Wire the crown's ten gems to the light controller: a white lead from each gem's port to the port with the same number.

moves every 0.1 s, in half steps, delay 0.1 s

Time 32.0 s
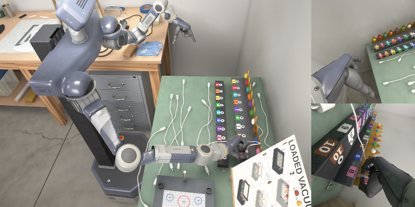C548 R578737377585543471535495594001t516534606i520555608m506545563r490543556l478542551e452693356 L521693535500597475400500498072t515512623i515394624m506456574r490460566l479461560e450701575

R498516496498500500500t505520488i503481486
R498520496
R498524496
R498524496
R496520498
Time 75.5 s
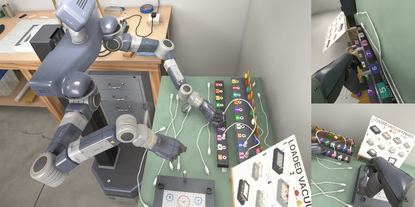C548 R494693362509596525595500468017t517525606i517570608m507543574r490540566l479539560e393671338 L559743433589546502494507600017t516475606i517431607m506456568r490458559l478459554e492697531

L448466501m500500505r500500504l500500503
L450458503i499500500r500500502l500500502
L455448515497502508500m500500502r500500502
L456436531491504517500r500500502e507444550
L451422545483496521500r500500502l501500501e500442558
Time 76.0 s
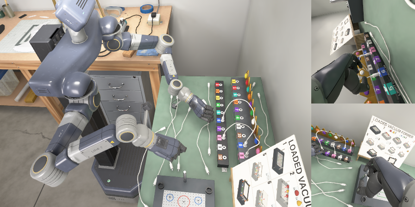C548 R494693362509596525595500468017t517525606i517570608m507543574r490540566l479539560e393671338 L546732435587550500495509599017t517476606i517431607m506456574r490459564l478460558e493689539

L445412554478486525500r500501501
L448412567474474530500r500501501
L453422583470466534500l500501501
L466440600468460538500
L479456616466456540500e443494578
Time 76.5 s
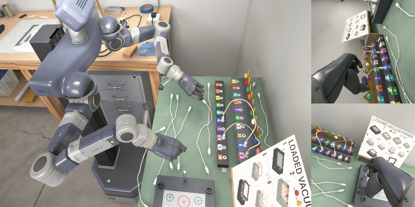C548 R494693362509596525595500468017t517525606i517570608m507543574r490540566l479539560e393671338 L532711452571571501471527592017t517476606i517431607m506456574r490460566l479461559e485682557

L487466621469454542500e437488578
L490470623471454544500e432486570
L489470621473452542500e430490564
L489470621472452538500e424490559
L489472621474454536500e419492555
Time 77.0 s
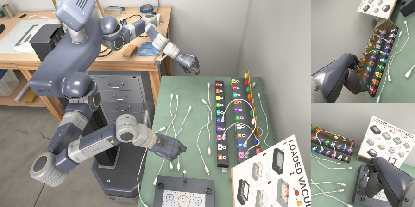C548 R494693362509596525595500468017t517525606i517570608m507543574r490540566l479539560e393671337 L527704485538593502426529561017t517476606i517431607m506456574r490460566l479461560e466679576

L488472623474456534500e417496545
L488472623474456530500e416500537
L486474623476456526500e418500529
L485476617476460526500e427500521
L487478609475464524500e437500514
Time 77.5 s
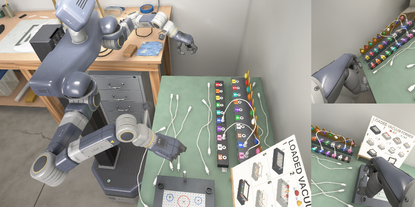C548 R494693362509596525595500468017t517525606i517570608m507543574r490540566l479539560e393671337 L523697517512598488403514519017t517476606i517431607m506456574r490460566l479461560e443680586

L490482593479470521500
L491486573485478517500
L495490542491488511500
L497496516
hold
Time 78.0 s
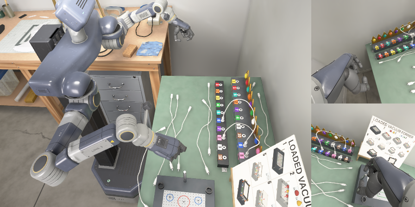C548 R494693362509596525595500468017t517525606i517570608m507543574r490540566l479539560e393671337 L521693536501596473400500498017t517476606i517431607m506456574r490460566l479461560e435680587

hold
hold
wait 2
L498500498
hold
hold
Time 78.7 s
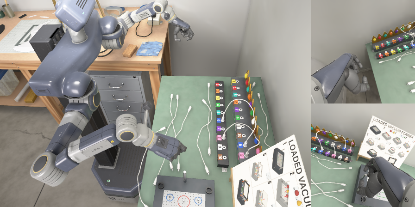C548 R494693362509596525595500468017t517525606i517570608m507543574r490540566l479539560e393671337 L521693535501597474400500498017t517476606i517431607m506456574r490460566l479461560e435680587

hold
B500500496
B500500484
B500500468
B500500453
B500500442
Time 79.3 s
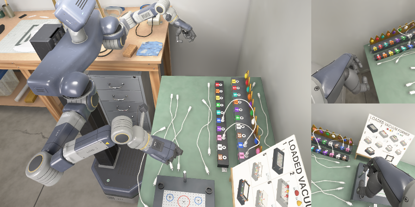C548 R487693356510597524592500462017t517525606i517570608m507543574r490540566l479539560e382671338 L525693527499597474400500504017t517476606i517431607m506456574r490460566l479461560e446680584

B500500435
B500500432
B500500435
B500500443
B500500454
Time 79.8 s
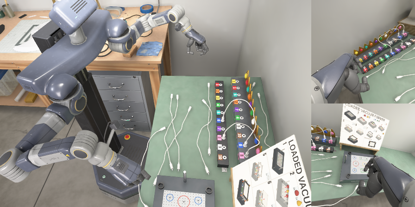C548 R458693338516596521580500441017t517525606i517570608m507543574r490540566l479539560e352671346 L536693495493597475404500528017t517476606i517431607m506456574r490460566l479461560e473680569

B500500469
B500500485
hold
hold
hold
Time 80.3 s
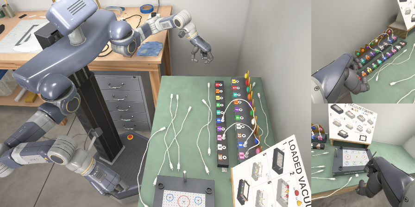C548 R448693334518596520576500434017t517525606i517570608m507543574r490540566l479539560e345671349 L538693484491597476407500536017t517476606i517431607m506456574r490460566l479461560e479680564

hold
hold
L496512464504492500500
L495528425508482503500
L492538397505474502500
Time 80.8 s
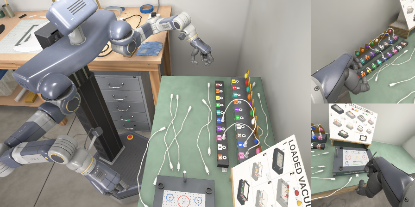C548 R448693334517597520576500434017t517525606i517570608m507543574r490540566l479539560e345671349 L538696476491597478405498530017t517476606i517431607m506456574r490460566l479461560e485678561

L491544384500468500500e588482429
L490546378495466498500e591490407
L488546379493464495500e588500393
L489546381490462494500e580510370
L491546380489460492500e566520357
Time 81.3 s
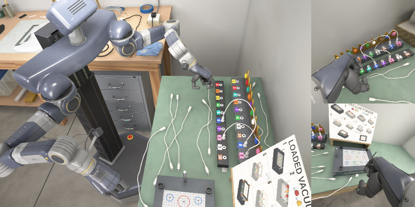C548 R448693334517596520576500434017t517525606i517570608m507543574r490540566l479539560e345671349 L536709444501596473400501498017t517476606i517431607m506456574r490460566l479461560e508676534

L490546378489458490500e550524342
L487546377488458488500e532524336
L487546377489460490500e511528339
L488546379487462491500e490532347
L486548380484466494500e474528355
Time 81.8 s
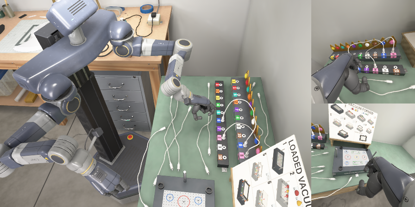C548 R448693333517596520576500434017t517525606i517570608m507543574r490540566l479539560e345671349 L535722410521592468408507461017t517476606i517431607m506456574r490460566l479461560e515683492

L487550382482468495500e461522364
L491556384484472499500
L492568391485478501500
L493582408487488502500
L494590427490496503500
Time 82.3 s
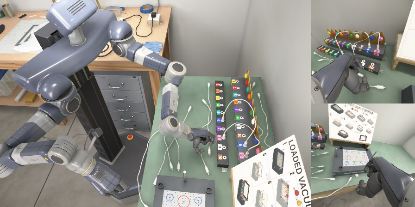C548 R448693333517596520576500434017t517525606i517570608m507543574r490540566l479539560e345671349 L532740379531588463420502440017t517476606i517431607m506456574r490460566l479461560e500690459

L496580446e445516442
L499564461
L499536480
L499514494498500501500
hold
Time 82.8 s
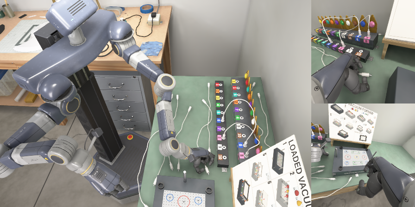C548 R448693333517596520576500434017t517525606i517570608m507543574r490540566l479539560e345671349 L532754370530587461420501439017t517476606i517431607m506456574r490460566l479461560e490693449

hold
hold
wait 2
L500496504
hold
hold
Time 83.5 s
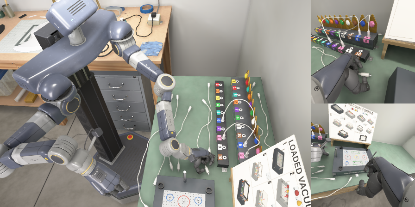C548 R448693333517596520576500434017t517525606i517570608m507543574r490540566l479539560e345671349 L532754370530587460420500439017t517476606i517431607m506456574r490460566l479461560e490693449

hold
L500512504t501495500i501505500
L501524506
L501522506
L500514504i500504500
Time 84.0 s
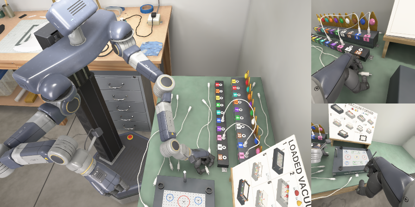C548 R448693333517596520576500434017t517525606i517570608m507543574r490540566l479539560e345671349 L533758370530587460420500440010t517471606i518435607m506456574r490460566l479461560e489695449

L497508504t500499500i500504500
Lt500498500i500504500
Lt500497500i501505500
Lt500496500
Lt500496500i501505500
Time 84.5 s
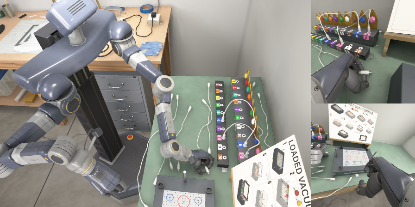C548 R448693333517596520576500434017t517525606i517570608m507543574r490540566l479539560e345671349 L532759370530587460420500440004t518468606i519441608m506456574r490460566l479461560e488695449

Lt500499499i500502499
Lt500494497i501506497m500500498r500500498l500499498
L501498502t501489494i502510494m500500497r500500497l501500497
L499490503t500492496i501508496m500500497l501499497
L499480503t500495498i500504499m500500497r500500497l501499497
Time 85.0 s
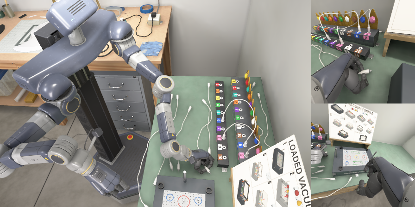C548 R448693333517596520576500434017t517525606i517570608m507543574r490540566l479539560e345671349 L532758370530587460420500440001t518466606i519444606m506456571r490460564l479461557e489695449

L499470503i500504499m500500497r500500497
L499462503m500500497r500500497l500500498
L500456504m500500497r500500497l500500498
L499454503
L499460503m500500497r500499497l500499498e511480499
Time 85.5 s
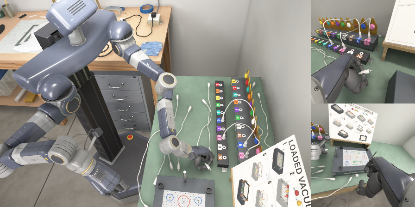C548 R448693333517596520576500435017t517525606i517570608m507543574r490540566l479539560e345671349 L532748370530587460420500440001t518466606i519444607m507456567r490460559l479460554e492692451

L499470503
L501482502m500500497l500499498
Lm500499498r500499498
L499498503
hold
Lr499498499
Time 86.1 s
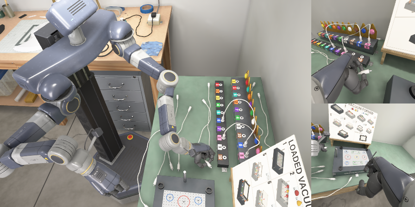C548 R448693333517596520576500434017t517525606i517570608m507543574r490540566l479539560e345671349 L532745370530587460420500440002t518466606i519444607m507455563r490458556l478459551e494690451

hold
L495496504500502500500
L472480511503514501500
L443464521506528504500
L419450530509540505500i501505497e543494552
L406442535509546505500t500493497i501506497e542484551
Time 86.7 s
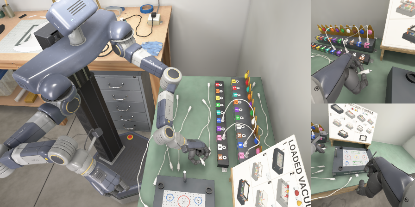C548 R448693333517596520576500435017t517525606i517570608m507543574r490540566l479539560e345671349 L521738374521589459410500455002t518466606i519444607m507455563r490457556l478459551e500690459

L401438534510548506500t500492496i501507496e535478541
L401436534510550506500t501491495i502508496e527480533
L398438534510550506500t501490494i502509495e522480527
L400438533509550505500t501489494i502510495e519474520
L407436534511552504500e515468513
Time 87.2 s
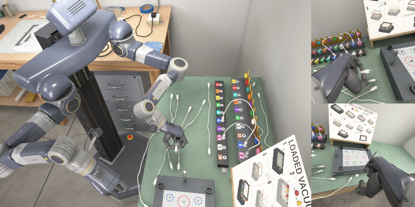C548 R448693333517596520576500435017t517525606i517570608m507543574r490540566l479539560e345671349 L494721383498593462400498500001t518466606i520444607m507455563r490457556l478459551e508684468

L425436529513552498500t501488494i501511495m500500499
L482450518520552486500
L543466506525550474500
L585480501528546466500t501489495i502509495e522448536
L603490501526542463500t501491495i502508495e517454536
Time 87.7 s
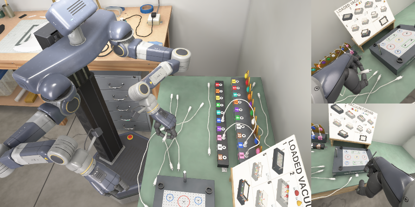C548 R448693333517596520576500434017t517525606i517570608m507543574r490540566l479539560e345671349 L495710387501599483411508545001t518466607i519445608m507455562r490457556l478459551e512672474

L607500506525540459500t501489495i502509495e516464543
L607510515524538457500t501488493i501510494e515470544
L607516519526536457500e515474544
L606518522525536455500e511484546
L606518522524536453500e508486539
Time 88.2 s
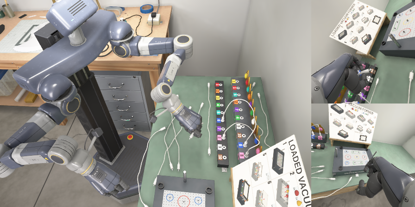C548 R448693333518596520576500434017t517525606i517570608m507543574r490540566l479539560e345671349 L526713391537593501440524576001t518466606i519445607m507455562r490457556l478459551e516664486

L605524525526534452500e505484533
L604524527527532451500
L602522531527530451500
L595522536528530453500
L591528541528530453500e502502528
